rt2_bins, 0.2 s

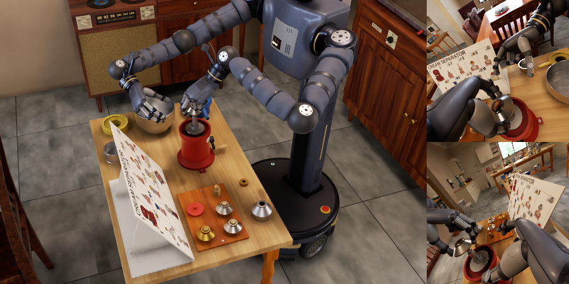R 610 -45 222, -66 56 -50, 65 76 0, 89, tips 15 -5 124, 23 99 125, 6 99 125, -10 40 66, -21 39 59. L 530 21 232, 0 -19 -98, -100 0 0, 50, tips 15 -13 124, 24 -79 125, 6 -78 125, -10 -42 56, -22 -42 51. Base. Camera 1229 1145 1228, -43 -62 -66, -82 57 0

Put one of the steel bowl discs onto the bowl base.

0 128 128 128 128 128 128 20 128 128 128 128 128 128 128 128 128 128 128 128 128 128 128 128 130 116 128 132 128 160 128 128 128 128 128 128 128 128 128 128 128 128 128 128 128 128 128 128
